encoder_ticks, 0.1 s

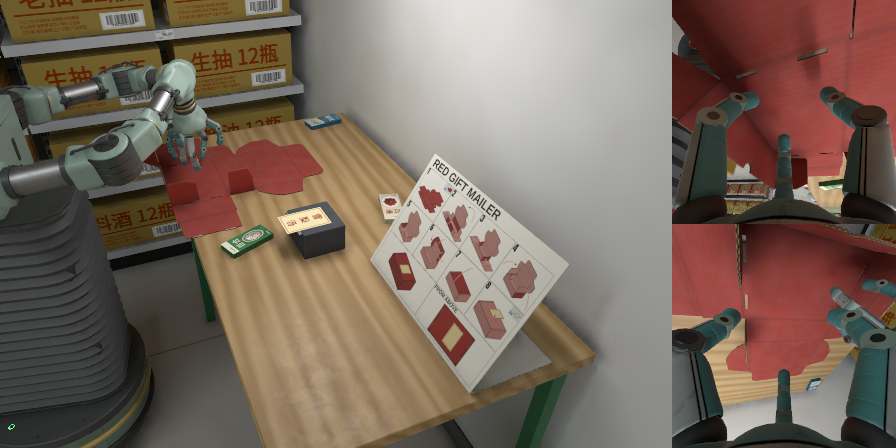R joints 98 6 -76 74 -120 107 132, 552 81 138, 9 28 -95, 12 95 29, 106, tips 0 -61 147, 53 30 147, -53 31 147. L joints 84 44 -71 97 -126 125 35, 497 221 53, -8 -18 -98, 90 41 -15, 74, tips 0 54 150, 35 -21 150, -35 -20 150. Torso joints 226. Base. Camera 680 -1291 828, 15 80 -58, 98 -18 0
3161,2117,1179,2888,683,3270,3555,106,0,-61,147,53,30,147,-53,31,147,3008,2552,1244,3148,612,3471,2446,74,0,54,150,35,-21,150,-35,-20,150,226,0,0,2048

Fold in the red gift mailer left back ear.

3167,2029,1112,2861,659,3332,3646,118,0,-69,147,60,35,147,-60,35,147,3001,2582,1280,3064,649,3479,2467,90,0,56,147,48,-28,146,-49,-28,146,226,0,0,2048
